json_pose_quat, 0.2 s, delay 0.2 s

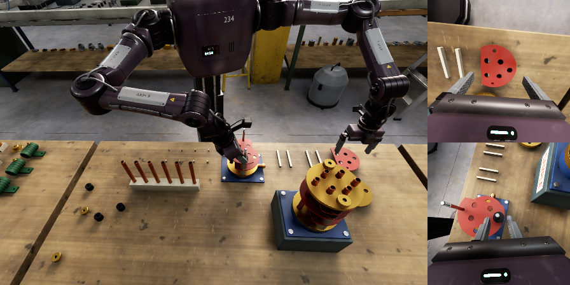R 445 -20 153, 2 49 -87, 100 -5 0, 38. L 503 447 69, 6 -2 -100, 34 94 0, 110. Base. Camera 855 -225 736, -65 16 -75, 29 96 -4
{"right": {"position": [0.445, -0.020, 0.153], "rotation": [0.177, -0.699, -0.667, -0.185], "gripper": 0.038}, "left": {"position": [0.503, 0.447, 0.069], "rotation": [0.033, 0.174, 0.984, -0.007], "gripper": 0.110}, "base": [0.000, 0.000, 0.000]}

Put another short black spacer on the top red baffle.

{"right": {"position": [0.442, -0.096, 0.202], "rotation": [0.170, -0.722, -0.644, -0.190], "gripper": 0.044}, "left": {"position": [0.503, 0.446, 0.070], "rotation": [0.033, 0.173, 0.984, -0.006]}}
